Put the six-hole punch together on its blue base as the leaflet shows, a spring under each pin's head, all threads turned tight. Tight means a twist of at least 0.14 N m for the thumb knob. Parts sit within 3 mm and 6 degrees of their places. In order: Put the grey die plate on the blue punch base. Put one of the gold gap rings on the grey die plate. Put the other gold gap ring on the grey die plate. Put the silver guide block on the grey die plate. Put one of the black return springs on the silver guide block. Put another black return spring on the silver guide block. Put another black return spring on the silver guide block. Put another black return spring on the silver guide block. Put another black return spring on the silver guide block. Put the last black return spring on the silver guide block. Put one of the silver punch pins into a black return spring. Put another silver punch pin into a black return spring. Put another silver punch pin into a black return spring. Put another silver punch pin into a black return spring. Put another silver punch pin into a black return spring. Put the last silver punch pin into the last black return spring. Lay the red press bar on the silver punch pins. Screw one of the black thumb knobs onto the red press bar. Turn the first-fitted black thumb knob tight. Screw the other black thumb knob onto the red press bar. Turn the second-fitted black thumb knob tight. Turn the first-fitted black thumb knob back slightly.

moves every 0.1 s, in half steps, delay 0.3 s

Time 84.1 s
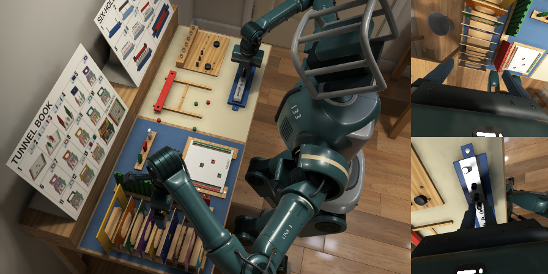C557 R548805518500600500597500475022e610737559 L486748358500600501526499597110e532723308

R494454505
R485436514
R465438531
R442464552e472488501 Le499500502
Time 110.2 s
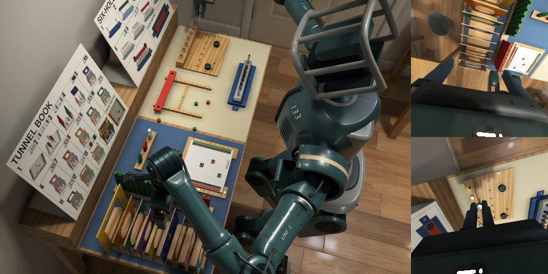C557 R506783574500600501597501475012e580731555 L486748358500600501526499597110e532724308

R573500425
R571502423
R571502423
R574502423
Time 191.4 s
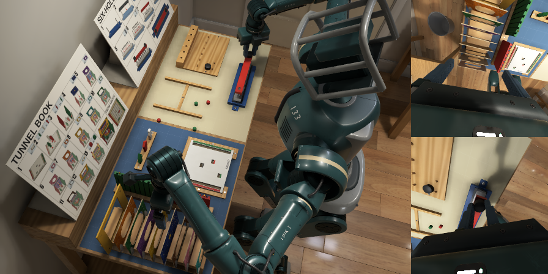C557 R553795535500600500597500523024e625732557 L486748358500600501526499597110e532725308

R500500497498616499500
R500500497497616500500
R498500499496616499500
R498500499497616498500
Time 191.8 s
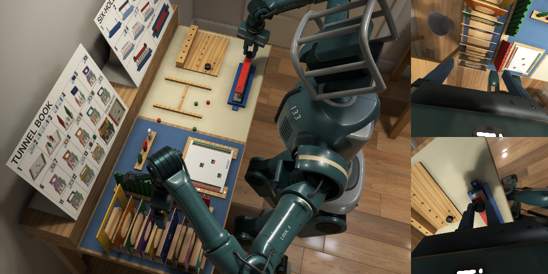C557 R553795535500600501583500444024e625732557 L486748358500600501526499597110e532725308

R498500499497616498500
R498500499498614499500
R498500499497616500500
R498500499497616500500
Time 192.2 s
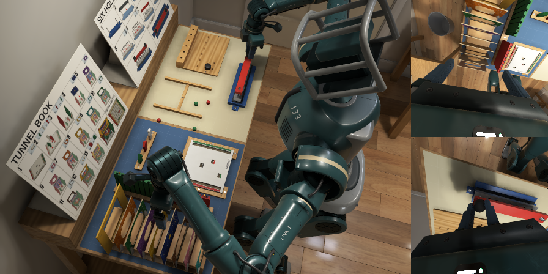C557 R553795535500600500503500400024e625732557 L486748358500600501526499597110e532725308

R498500499497614500500
R498500499497614500500
R498500499497616500500
R498500499497616500500
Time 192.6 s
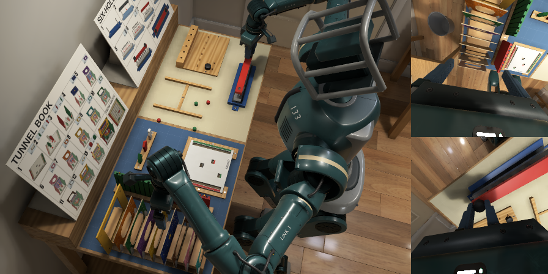C557 R553795535500600501436501423024e625732557 L486748358500600501526499597110e532725308

R498500499497616500500
R500500500498616499500
R500500500498616499500
R500500500498616499500
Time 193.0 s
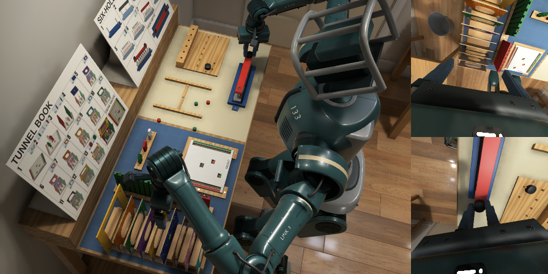C557 R553795535500600500400500496024e625732557 L486748358500600501526499597110e532725308

R500500500498608499500
R500500500498568499500
R500500500498528499500
hold
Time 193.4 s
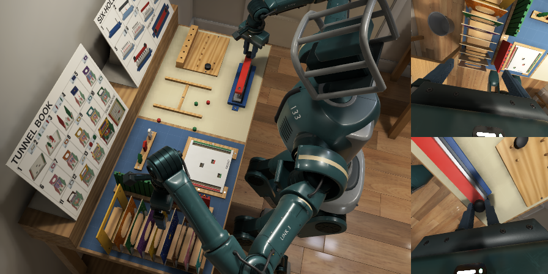C557 R553795535500600500436499577024e625732557 L486748358500600501526499597110e532725308

hold
R500500500498500499510
R500500500498500499509
hold
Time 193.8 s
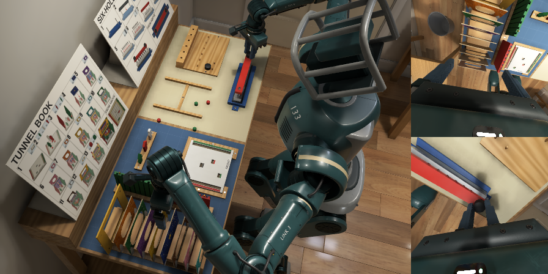C557 R553795535500600500446499584024e625731557 L486748358500600501526499597110e532725308

hold
R501500498500492500500
R500500500500452500500
R500500500500410500500
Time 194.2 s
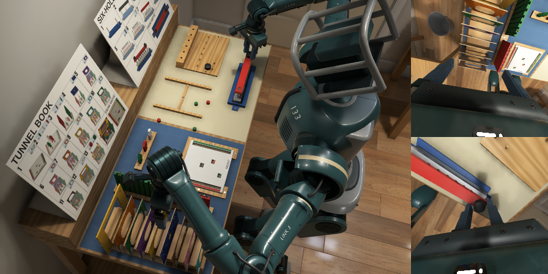C557 R553795535500600500446500584033e625732557 L486748358500600501526499597110e532725308

R500500500500390500500
R500500500502386501500
R500500500500386503500
R500500500500384503500
